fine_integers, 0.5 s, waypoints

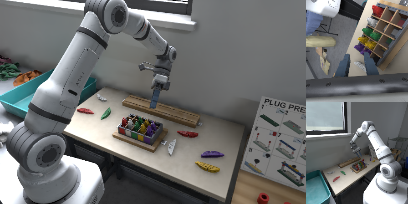R 465 -190 158, -67 5 -74, 70 36 -61, 30. Base. Camera -243 -420 688, 78 25 -57, 31 -95 0
46550,-18985,15765,-14146,-20139,4860,3042,0,0,0

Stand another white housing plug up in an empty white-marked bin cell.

46365,-22573,12596,-21636,-15280,6702,3042,14,0,0
